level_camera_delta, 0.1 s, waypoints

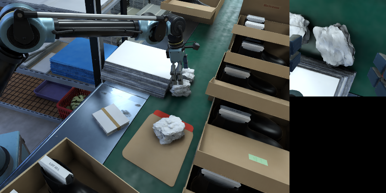R 191 647 826, 25 97 -8, -30 0 -95, 118. Camera 1512, 2 69 72, 100 -3 0

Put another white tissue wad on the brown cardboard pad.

R520550500501500500499
